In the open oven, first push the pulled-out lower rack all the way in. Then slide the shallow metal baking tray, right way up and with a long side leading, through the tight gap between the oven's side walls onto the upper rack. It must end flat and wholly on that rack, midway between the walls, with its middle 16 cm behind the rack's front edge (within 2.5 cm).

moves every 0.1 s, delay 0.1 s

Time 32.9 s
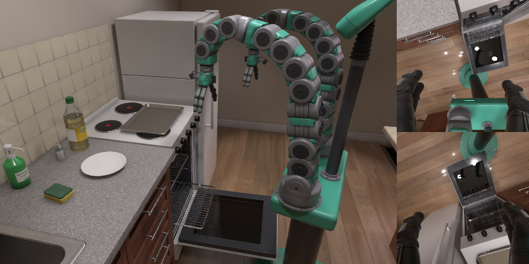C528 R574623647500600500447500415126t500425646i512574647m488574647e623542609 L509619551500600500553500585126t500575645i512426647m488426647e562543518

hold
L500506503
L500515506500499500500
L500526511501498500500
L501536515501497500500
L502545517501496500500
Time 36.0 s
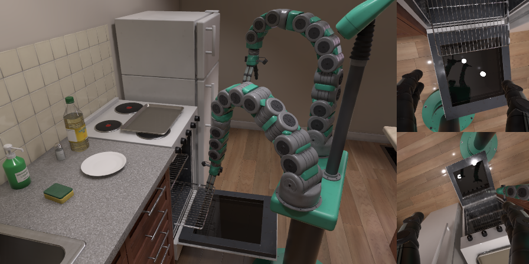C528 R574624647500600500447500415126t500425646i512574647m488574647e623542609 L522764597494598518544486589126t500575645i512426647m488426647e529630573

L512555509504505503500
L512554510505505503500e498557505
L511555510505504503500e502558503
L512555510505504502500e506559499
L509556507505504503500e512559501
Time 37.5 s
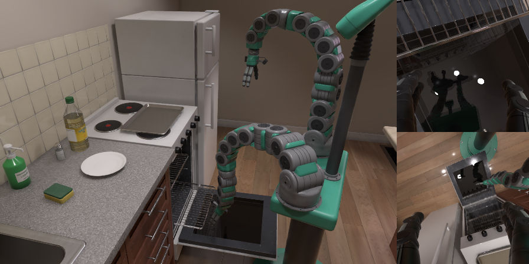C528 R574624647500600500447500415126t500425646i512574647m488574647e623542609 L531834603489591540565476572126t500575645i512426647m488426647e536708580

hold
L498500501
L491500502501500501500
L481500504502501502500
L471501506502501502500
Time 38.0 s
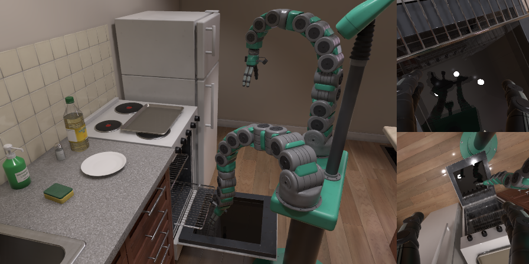C528 R574624647500600500447500415126t500425646i512574647m488574647e623542609 L529834604488590541565476572126t500575645i512426647m488426647e536708580

L462500508503501503500
L456499511504501504500
L454499511504502504500
L454500510504502504500
L453500510504501504500e479508488
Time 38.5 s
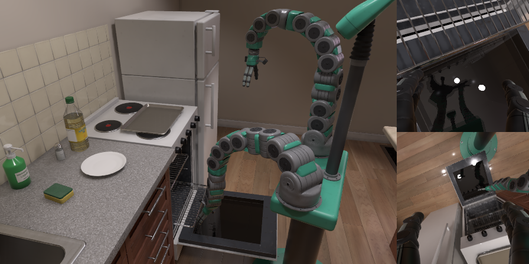C528 R574624647500600500447500415126t500425646i512574647m488574647e623542609 L506834609484587547568475569126t500575645i512427647m488426647e522711574

L456500509504501504500i500498499
L459500508504502504500
L465500507503501504500i500497499
L471500507503501503500
L478499506i500497499
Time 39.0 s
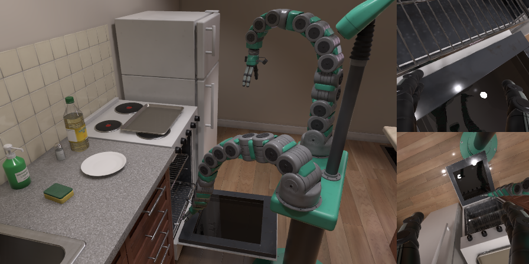C528 R574624647500600500447500415126t500425646i512574647m488574647e623542609 L486834614481583552571475565126t500575646i512426647m488426647e512715567

L484499503501500502500i500498499
L488499503
L488500503
L489500503
L490500502
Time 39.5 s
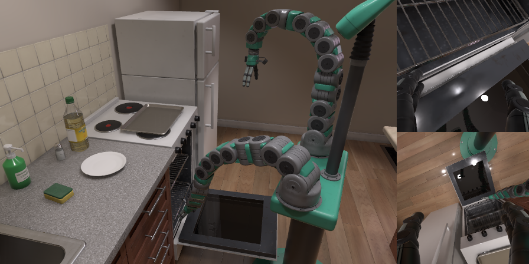C528 R574624647500600500447500415126t500425646i512574647m488574647e623542609 L479834615480582553572475565126t500575646i512426646m488426647e508717564

L493501501
L495501500
hold
hold
Rt500503500i500498500m500498500 L507496500499500500500i500496499
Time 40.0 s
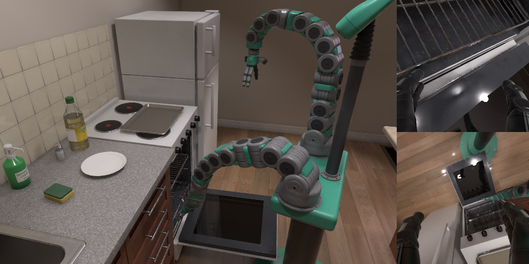C528 R574623647500600500447500415126t500425646i512574647m488574647e623542609 L477834615479582553571475566126t500575646i512428647m488426647e507718563

Rt500508500i500492500m500492500 L518491498497499498500
Rt500512500i500488500m500488500 L531487495495497497500
Rt500511500i500489500m500489500 L538484493494496496500i500501500
Rt500509499i500490499m500490499 L545480492493495495500i500502501
Rt500507500i500489500m500489500 L546477489492494494500
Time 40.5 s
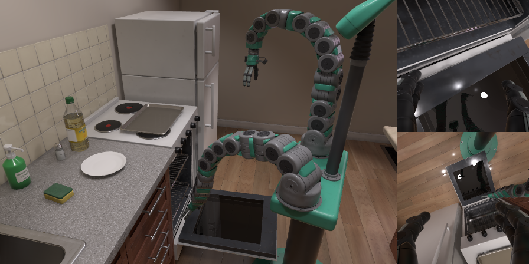C528 R574623647500600500447500415104t500439646i512560647m488560647e623542609 L492828612481587546566477572126t500575646i512425646m488426647e515705573

Rt500505500i500489500m500489500 L545471486491494494500
Rt500505500i500488500m500488500 L540467480490494494500i500501500e520454509
Rt500506500i500489500m500489500 L530461476490494494500
Rt500508500i500489500m500489500 L522460471490493494500
Rt500508500i500488500m500488500 L513463471491494495500e493456478
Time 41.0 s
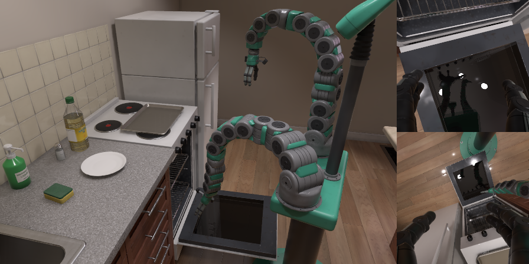C528 R574623647500600500447500415082t500446646i512545647m488545647e623542609 L509812602484593532556482581126t500575645i512426647m488426647e523687576

Rt500509500i500488500m500488500 L507467475493496495500e484462481
Rt500509500i500488500m500488500 L500468474494497496500e478463485
R500500500t500509500i500488500m500488500 L497464470494497496500e479459485
Rt500509500i500488500m500488500 L493461466493497496500
Rt500512500i500489500m500489500 L492458465493496495500
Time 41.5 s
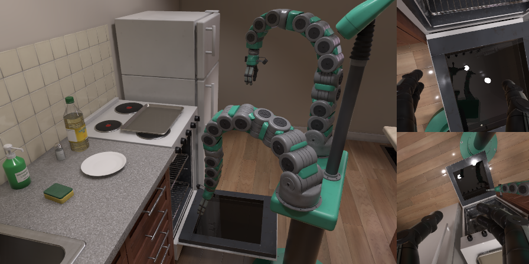C528 R574623647500600500447500415049t500460646i512527647m488527647e623542609 L510792586487597519548489587126t500575645i512426647m488426647e515662565

Rt500512500i500494500m500494500 L491458464493496495500
Rt500512500i500496500m500496500 L491458463493496496500
Rt500512500 L491460461493496496500
Rt500506498i500494498m500494498 L490461460493496497500
Rt500502500i500499500m500499500 L492463458494496497500
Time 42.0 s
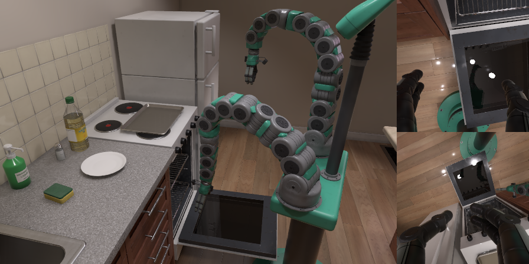C528 R574623647500600500447500415026t500476646i512520647m488520647e623542609 L506773569491599510542495591126t500575645i512426647m488426647e512643558

Rt500503499i500498499m500498499 L491464457495496497500
Rt500510497i500494498m500494498 L489466456496496497500
Rt500502500i500501500m500501500 L489468455496497498500
Rt500502500i500499500m500499500 L491470453497497498500
Rt500497502i500504502m500504502 L490472451498497498500
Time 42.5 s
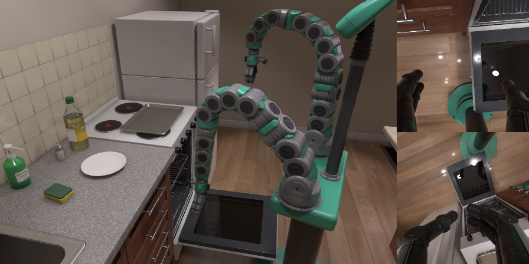C528 R574623647500600500447500415017t500482644i512516646m488516646e623542609 L501754544495600503536499593126t500575645i512426647m488426647e510622539

R498501500500501500500i500503501m500503501 L489473450498497499500
R491505500500503501500 L489475450498497499500
R482509499499506503500 L489474451499497499500
R470514498498510505500 L489474451499497499500
R461518498498513507500 L490474450499497499500
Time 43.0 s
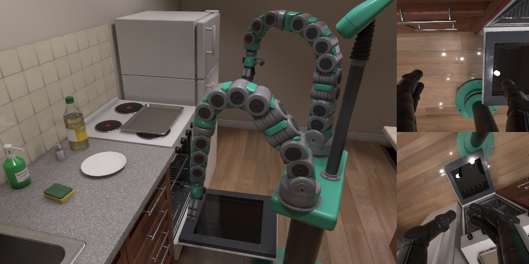C528 R567627647497600498440497420022t500480646i512519647m488519647e619544611 L495741519496600502531499595126t500575645i512426647m488426647e509609515

R456521497497515508500 L490474450499497499500
R453522497497516510500 L490474450499497499500
R450523497497517510500 L493475450499497499500
R450524497497518510500 L495475450499496500500
R450524497497518510500 L499476450499495500500
